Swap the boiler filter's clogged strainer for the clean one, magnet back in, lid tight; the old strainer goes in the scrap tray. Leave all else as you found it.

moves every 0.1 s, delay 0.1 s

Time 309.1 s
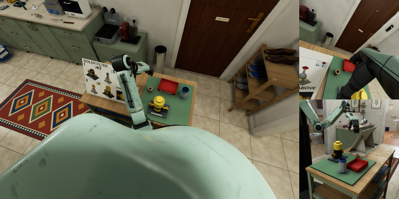C561 R487654374500600500566500576115t519487648i527625649m505626650r484626645e493653287

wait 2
Ri501500500m501500500r500488501
Ri502500500m502500500r500451492
Ri503500500m502500500r502430465
Rm502500500r503441438
Rr504473445
hold
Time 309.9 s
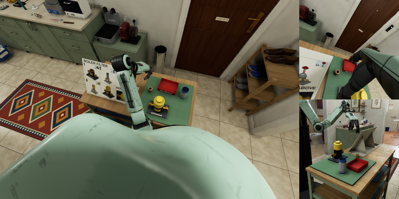C561 R487654374500600500566500576115t519487648i530625649m507626650r484562624e493653287

Rr500500491
hold
R500497500
R500490500e500491500
R500482500e500482500
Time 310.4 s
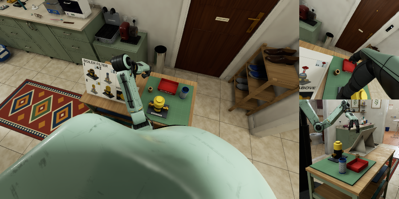C561 R487654374500600500566500576115t519487647i530625649m508626650r487548580e493652287

R500477500e500478501
R500477499e500479501
R500480500e500480500
R500487500e501483497
hold
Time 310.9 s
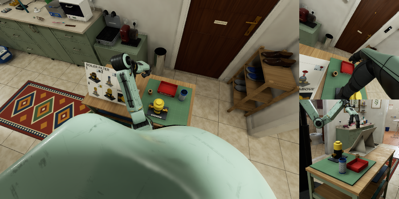C561 R487653374500600500566500576115t519487647i530625649m508626650r487548580e493652287

hold
hold
hold
hold
R506504495500503500500t500502501i500495501m500498500
